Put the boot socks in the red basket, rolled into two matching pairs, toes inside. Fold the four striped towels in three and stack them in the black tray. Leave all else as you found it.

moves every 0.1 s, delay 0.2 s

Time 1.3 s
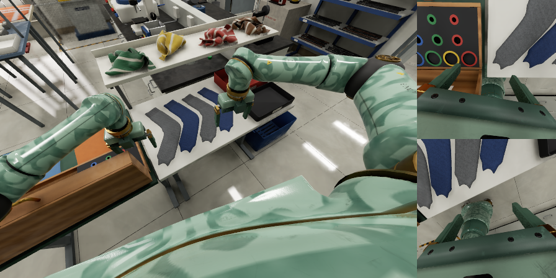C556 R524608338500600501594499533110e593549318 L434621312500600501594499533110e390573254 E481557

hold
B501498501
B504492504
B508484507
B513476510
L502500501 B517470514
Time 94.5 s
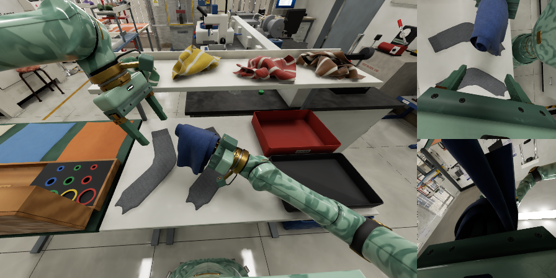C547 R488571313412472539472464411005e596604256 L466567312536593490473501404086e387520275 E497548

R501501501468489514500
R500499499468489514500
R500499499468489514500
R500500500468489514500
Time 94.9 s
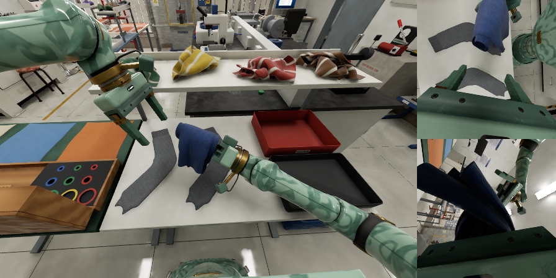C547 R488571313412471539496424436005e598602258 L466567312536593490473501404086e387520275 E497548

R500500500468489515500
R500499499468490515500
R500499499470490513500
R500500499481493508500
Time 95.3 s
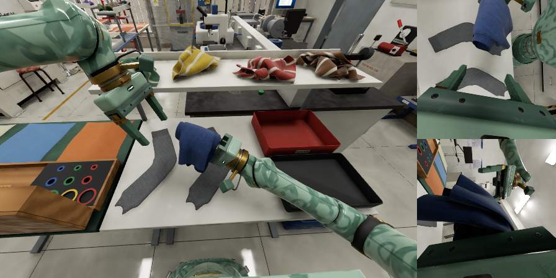C547 R488571313413471539522405478005e598603258 L466567312536593490473501404086e387520275 E497548

hold
R500500500499500501500
hold
hold
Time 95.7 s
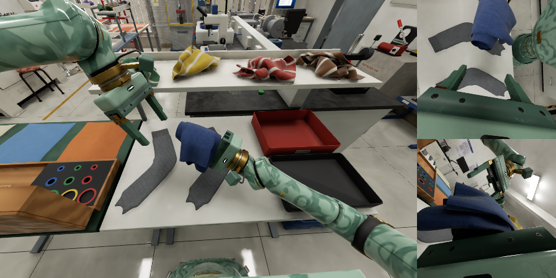C547 R488571313413471539535406508005e598602258 L466567312536593491473501404086e387520275 E497548

hold
hold
R500499499
hold
R500499499
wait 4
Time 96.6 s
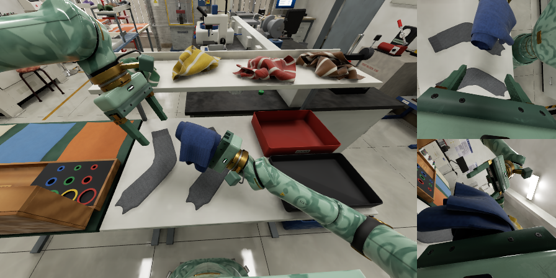C547 R488571313413471539535407508005e598603258 L466567312536593491473501404086e388520275 E497548

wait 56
L501500500501500502500
L503501501501501505496
L505503503503503508500
L507505505504504511500
L507506505505504514500
L508506506506504515496
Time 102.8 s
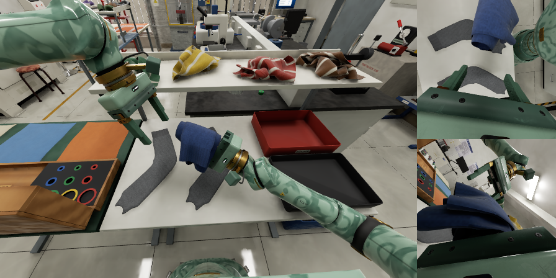C547 R488571313413471539535407508005e598603258 L467568313530595492471501404082e391518277 E497548

L508505506506505515500
L508505505505505515500
L508505505506505515500
L509505505506504514497
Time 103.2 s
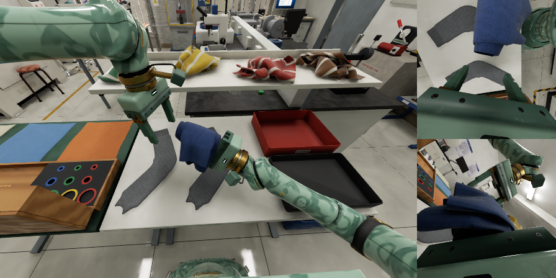C547 R488571313413471539535407508005e597603258 L471570316509600498465501406078e401513283 E497548

L510505502504503511500
L511505499502502506500
L513505496
L514504494500500500497
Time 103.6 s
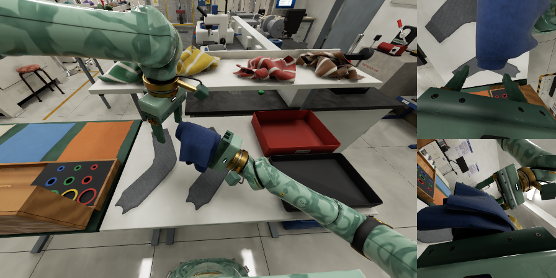C547 R488571313413471539535407508005e597603258 L474573317489599505459501409075e414508287 E497548

L514503493500500500500
L512503494
L509503495
L505502497
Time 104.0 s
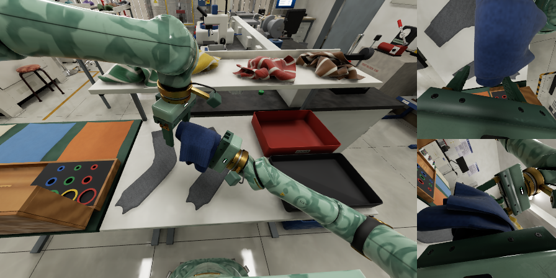C547 R488571313413471539535407508005e597603258 L480575315487599506459500409072e420507289 E497548

hold
L501499499
hold
hold
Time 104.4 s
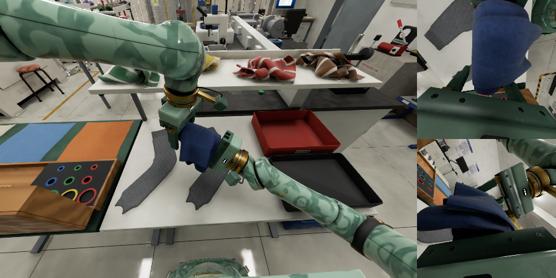C547 R488571313413471539535407508005e597603258 L483576314488599506459500409072e422507289 E497548

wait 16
L500500499500500500486
hold
hold
hold
L501500500500500500485
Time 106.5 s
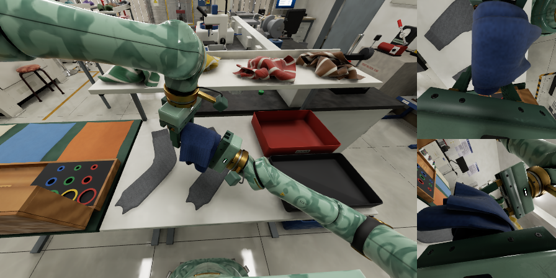C547 R488571313413471539535407508005e597603258 L483576314488599506459500409058e422507289 E497548

hold
hold
L500499499500500500486
R500499499
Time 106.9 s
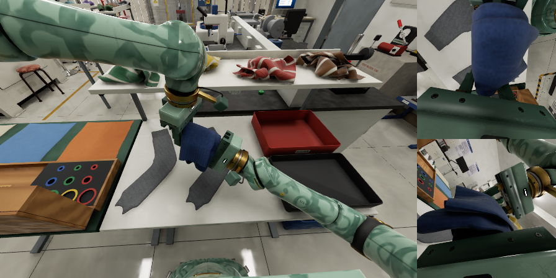C547 R488571313413471539535407508005e597603258 L483576314488599506459500409043e422508290 E497548

L501499499
L501500499501500500490
L501500499500500500490
L502499499500500500492
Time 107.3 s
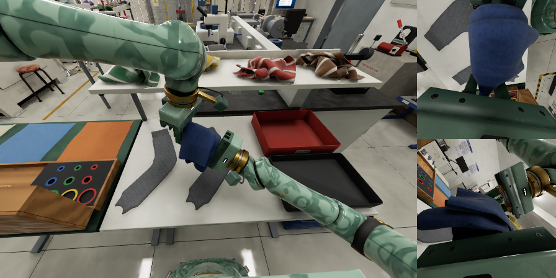C547 R488571313413471540535407508005e598603258 L483576314487599506459500409030e422507290 E497548

hold
hold
hold
L502500500500500500491
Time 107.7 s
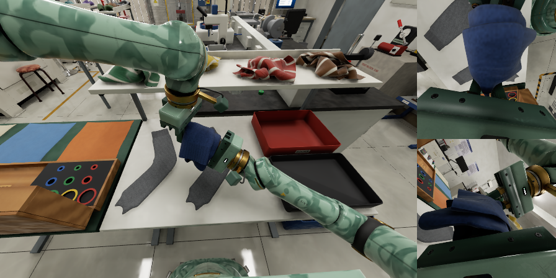C547 R488571313413471540535407508005e598603257 L483576314487599506459500409018e422507289 E497548

L502500500500500500491
L502500499500500499493
L502500499500500499493
L502499499501499499494
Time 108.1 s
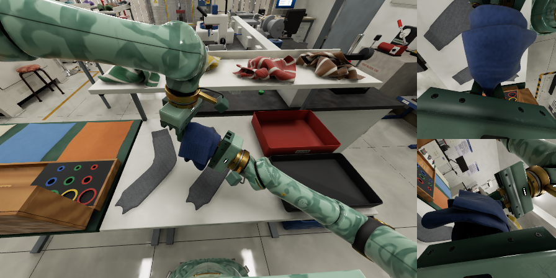C547 R488571313413471540535407508005e598603257 L483576314487599506458500409012e422507290 E497548

L503499500501499500494
L503499500500500500494
L502500499
L502500499
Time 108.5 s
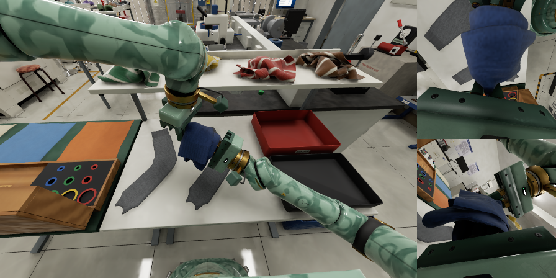C547 R489571313413471540535407507005e598603257 L483576314487599506459500409011e422507290 E497548

hold
hold
hold
hold
hold
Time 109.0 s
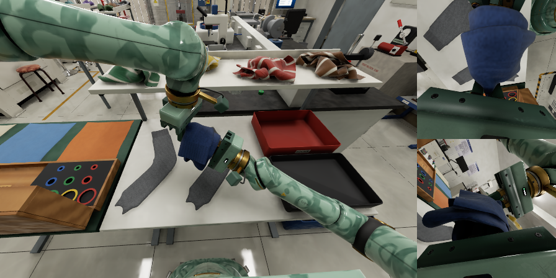C547 R489571313413471540535407507005e598603257 L483576314487599506458499409011e422507290 E497548

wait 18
R497499499499499500510 L501499500
R497499499499499500508
L501499500501499499495
L500499500501499499495
L500499499500500499495
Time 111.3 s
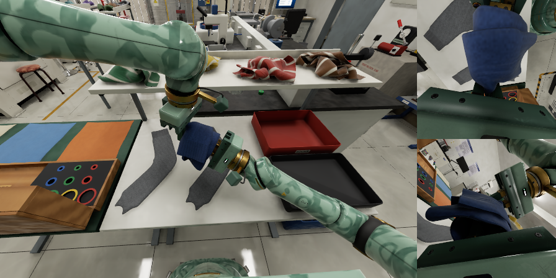C547 R488571313413471539535407508012e598602258 L483576314487599506458500409009e422507290 E497548

hold
hold
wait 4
L498498501
L494497503
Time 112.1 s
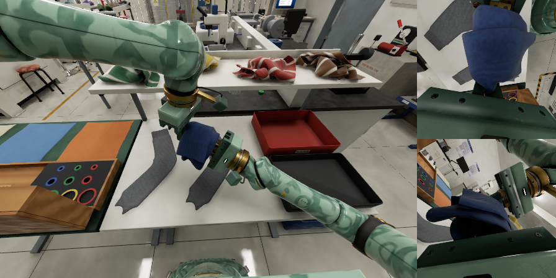C547 R488571313413471539535407508012e598602258 L482576314487599506458500409009e422508289 E497548

L491496504
L490496504
L490497504
L490497504
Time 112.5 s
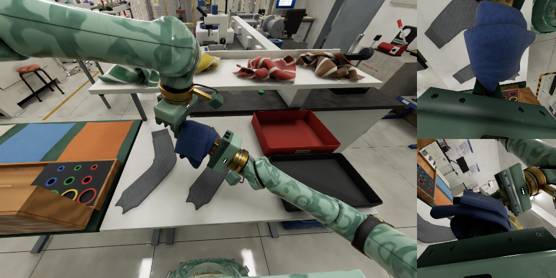C547 R488571313413471539535407509013e598602258 L479575316488599506459500409008e419508289 E497548

L490497504
L491496504
L491496503
L491496503
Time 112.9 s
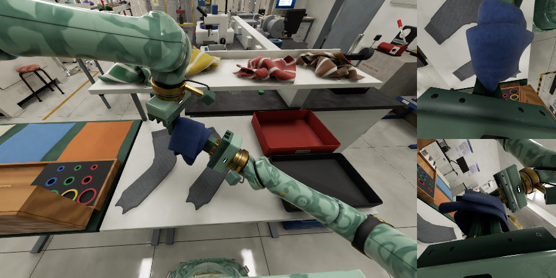C547 R488571313413471539535407509013e598602258 L476574317488599506459500409008e416508288 E497548

hold
hold
L500500500
hold
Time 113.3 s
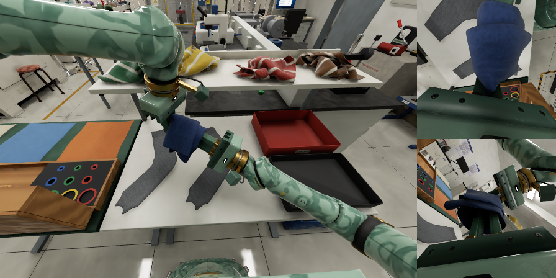C547 R488571313413471539535407509013e598602258 L473572319488599506459500409008e414508287 E497548

hold
hold
hold
hold
L500499499
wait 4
L496498501
L491497503e496496496
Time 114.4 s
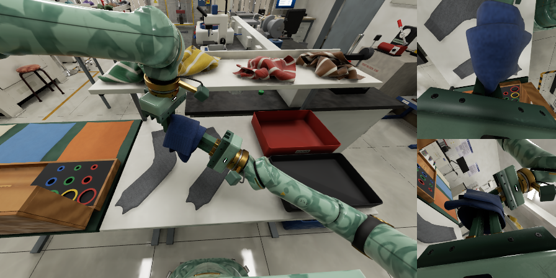C547 R488571313413471539535407509013e598602258 L473572319488599506459500409008e414508287 E497548

L489496505e493498496
L489496505e494499497
L489495504e494499497
L489496504e494500497
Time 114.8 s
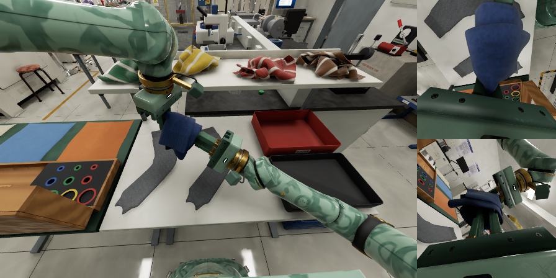C547 R488571313413471539535407509013e598602258 L470571320488599506459500409008e412507286 E497548

L489496504e493501497
L489496505
L489495505
L490496503
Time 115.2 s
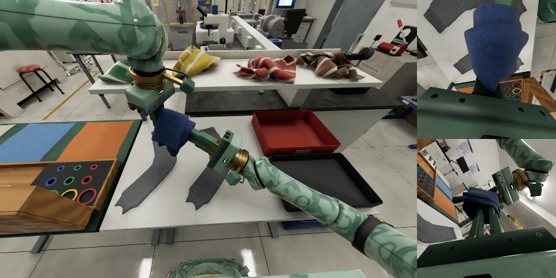C547 R488571313413471539535407509013e598602258 L465570322488599506459500409008e409507284 E497548

L494497502
hold
hold
hold
